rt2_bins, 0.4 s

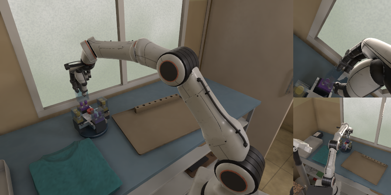R 849 -118 216, 3 -1 -100, 96 -28 3, 30, tips 21 42 176, 33 93 178, 8 93 177, -14 60 80, -31 59 72. Base. Camera 121 467 709, 42 -74 -52, -87 -50 1

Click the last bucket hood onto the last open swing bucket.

0 128 127 107 127 123 130 227 128 128 128 128 128 128 128 128 128 128 128 128 128 128 128 128 128 128
